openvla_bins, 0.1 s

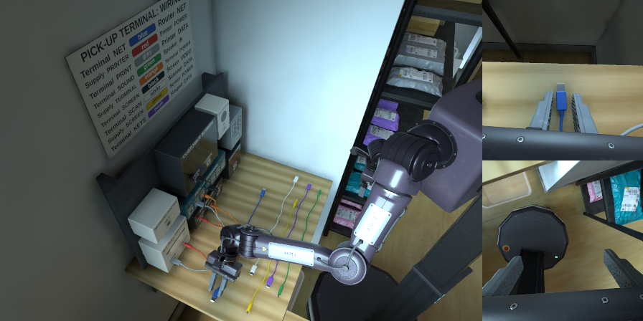R 507 91 1290, 13 60 79, 61 -67 41, 110. L -84 429 1076, -28 92 26, -87 -36 33, 25. Base. Camera 1110, 0 -69 -73

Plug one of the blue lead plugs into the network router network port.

128 128 128 128 128 128 255 128 130 131 128 128 128 58 128 128 128
